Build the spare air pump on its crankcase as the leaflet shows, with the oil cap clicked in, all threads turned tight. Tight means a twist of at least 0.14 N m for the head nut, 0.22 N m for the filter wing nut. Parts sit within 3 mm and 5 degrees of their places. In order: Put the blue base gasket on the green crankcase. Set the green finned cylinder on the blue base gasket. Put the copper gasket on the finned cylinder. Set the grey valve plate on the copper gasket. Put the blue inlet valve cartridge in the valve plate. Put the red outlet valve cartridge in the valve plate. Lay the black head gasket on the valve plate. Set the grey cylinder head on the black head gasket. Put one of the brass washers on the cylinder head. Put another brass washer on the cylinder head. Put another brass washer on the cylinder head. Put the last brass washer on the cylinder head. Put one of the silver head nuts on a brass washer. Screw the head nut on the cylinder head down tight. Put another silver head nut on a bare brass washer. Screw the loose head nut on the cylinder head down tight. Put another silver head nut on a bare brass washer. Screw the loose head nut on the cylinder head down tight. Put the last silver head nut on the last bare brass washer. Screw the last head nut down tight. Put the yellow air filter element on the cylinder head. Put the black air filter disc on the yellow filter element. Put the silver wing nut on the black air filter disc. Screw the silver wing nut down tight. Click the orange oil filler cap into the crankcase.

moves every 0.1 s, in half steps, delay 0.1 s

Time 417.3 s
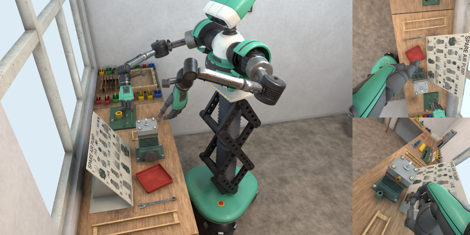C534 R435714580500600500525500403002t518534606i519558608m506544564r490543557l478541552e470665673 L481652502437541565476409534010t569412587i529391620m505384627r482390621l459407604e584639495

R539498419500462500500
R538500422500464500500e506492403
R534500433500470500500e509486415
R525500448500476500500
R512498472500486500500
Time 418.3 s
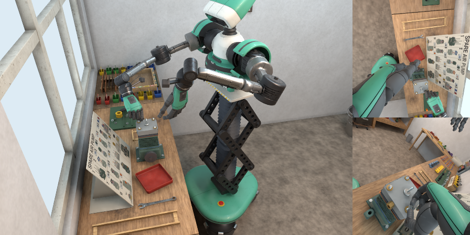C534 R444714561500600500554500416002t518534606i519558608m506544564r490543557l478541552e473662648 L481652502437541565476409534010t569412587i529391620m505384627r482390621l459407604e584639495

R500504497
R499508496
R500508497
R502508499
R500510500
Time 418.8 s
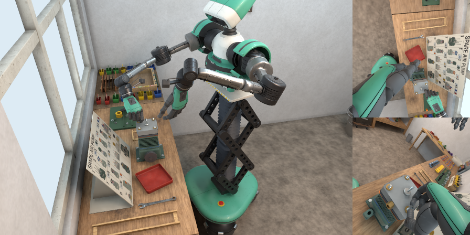C534 R444715560500600500554500416002t518534606i519558608m506544564r490543557l478541552e473663647 L481652502437541566476409534010t569412587i529391620m505384627r482390621l459407604e584639495

R500510500
hold
R500506500
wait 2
R500502500500524500500t500504498i501495498
R498500501500548500500t500507496i501493496
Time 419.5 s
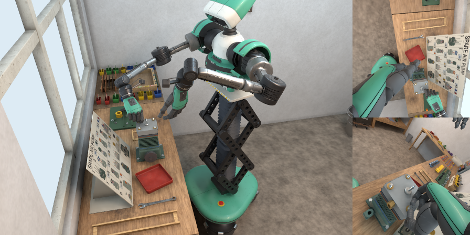C534 R444716560500600500553500415002t518533606i519557608m506544564r490543557l478541552e473664650 L481652502437541565476409534010t569412587i529391620m505384627r482390621l459407604e584639495

R500500503500558500500t500508496i501492496m500500499r500500499l500501499
R500500503500560500500
R498500501500560500500e490490548
R498500501500560500500
R498500501500558500500
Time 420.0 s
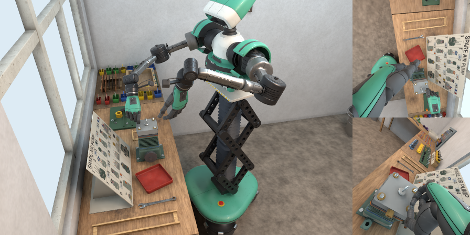C534 R444716560500600500502500400002t517534606i518558608m506544563r490543556l478542551e470664663 L481652502437541566476409534010t569412587i529391620m505384627r482390621l459407604e584639495

R498500501500554500500
R498500501500536500500
hold
hold
hold
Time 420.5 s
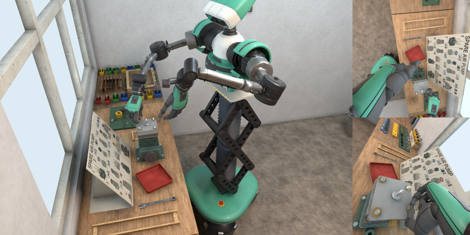C534 R444716560500600500470500405002t517534606i518558608m506544563r490543556l478542551e470662665 L481652502437541566476409534010t569412587i529391620m505384627r482390621l459407604e584639495

R498500501500524500500t501508496i502491495m500501499
R498500501500548500500t501509496r500501499
R500500503500558500500
R500500503500560500500
R500500503500560500500e502500479
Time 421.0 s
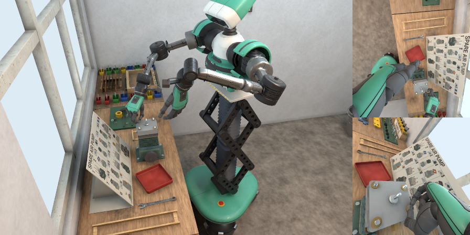C534 R444716561499600500445500416003t518534606i519557608m506545562r490543556l478542551e470663665 L481652502437541566476409534010t569412587i529391620m505384627r482390621l459407604e584639495

R500500503500560500500
R500500503500558500500
R501500502499558498500
R501500502499558498500
R501500502500560500500e511502453
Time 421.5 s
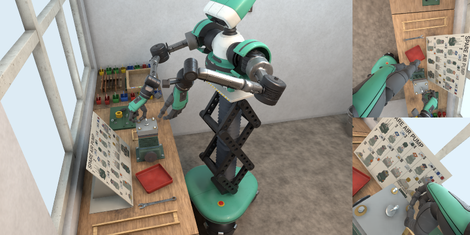C534 R444716561500600500407500462003t518534606i519557608m506545562r490543556l478542551e472665655 L481652502437541566476409534010t569412587i529391620m505384627r482390621l459407604e584639495

R501502502502560499500
R501502502502554499500
R501502502500534500500
hold
hold
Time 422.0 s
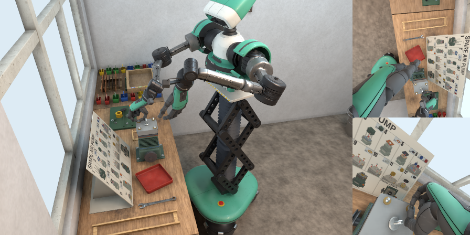C534 R444716561500600500400500504003t518534606i519557608m506545562r490543556l478542551e475665646 L481652502437541566476409534010t569412587i529391620m505384627r482390621l459407604e584639495

R501500502500494500500t500507497i501492496
R501500502502484499500t500502499i500497499
R500502500502446499500t500499500i500501500
R500502500500406500500t500498500e474488579
R500500500498386501500t500498500i500502500
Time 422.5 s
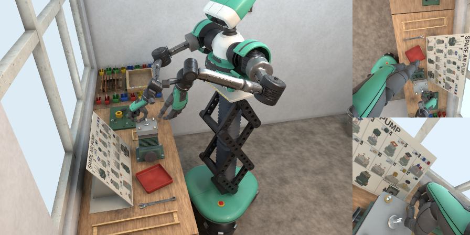C534 R444716561500600501402500478004t518533606i519558608m506545562r490543556l478542551e472664654 L481652502437541566476409534010t569412587i529391620m505384627r482390621l459407604e584639495

R500498500497384500500t500497500i500502499
R500498497497392500500t500496500i500504499e489480551
R500498497497404500500
R499496496497412500500t500499500i500504500m500500501r500499501l500500501
R500498497497412500500i499502500m500499505r500498504l501498503
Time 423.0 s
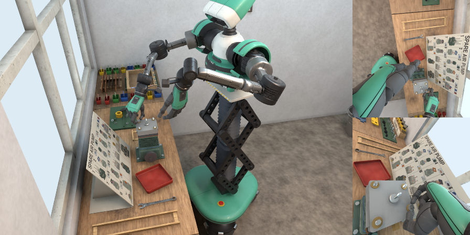C534 R444717561500600501462501408011t518528606i519563608m506545562r490543556l478542551e469661665 L481652502437541565476409534010t569412587i529391620m505384627r482390621l459407604e584639495

R500498497497412500500t500501500m500498507r500499503l501497504
R499498498497410500500m500498507r500498506l500499504
R500498497497404500500m500500506r500499504l500500503
R505500497499414498500m500500505r500500504l500500503
R506500498498450501500r500500502
